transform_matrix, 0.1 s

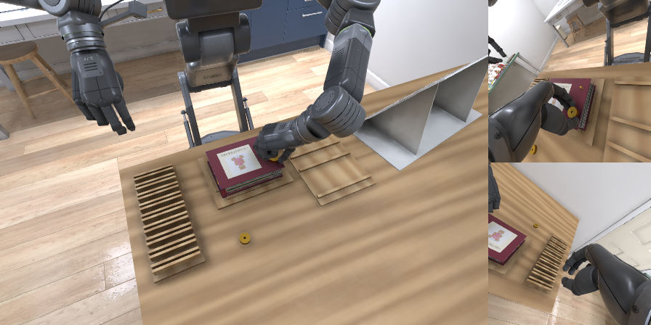R 422 -290 197, 0 0 -100, 100 1 0, 10, tips 15 34 124, 24 59 125, 7 59 125, -10 40 66, -22 39 60. L 498 17 59, -1 -1 -100, 67 74 -1, 21, tips 16 -29 125, 23 -64 125, 7 -65 126, -10 -43 56, -22 -42 51. Base. Camera 864 -179 556, -59 19 -79, 31 95 0
right matrix: -0.011 1.000 -0.001 0.422 1.000 0.011 0.003 -0.290 0.003 -0.001 -1.000 0.197; gripper: 0.010; thumb: 0.015 0.034 0.124; index: 0.024 0.059 0.125; middle: 0.007 0.059 0.125; ring: -0.010 0.040 0.066; little: -0.022 0.039 0.060
left matrix: -0.745 0.667 -0.013 0.498 0.667 0.745 -0.008 0.017 0.004 -0.014 -1.000 0.059; gripper: 0.021; thumb: 0.016 -0.029 0.125; index: 0.023 -0.064 0.125; middle: 0.007 -0.065 0.126; ring: -0.010 -0.043 0.056; little: -0.022 -0.042 0.051
base: 0.000 0.000 0.000

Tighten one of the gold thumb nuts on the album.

right matrix: -0.011 1.000 0.001 0.422 1.000 0.011 0.002 -0.289 0.002 0.001 -1.000 0.197; thumb: 0.016 0.034 0.125; middle: 0.007 0.060 0.125; little: -0.021 0.039 0.059
left matrix: -0.967 0.256 -0.009 0.497 0.257 0.966 -0.012 0.017 0.006 -0.014 -1.000 0.060; gripper: 0.025; thumb: 0.016 -0.027 0.124; index: 0.023 -0.066 0.124; middle: 0.007 -0.067 0.126; little: -0.021 -0.041 0.052
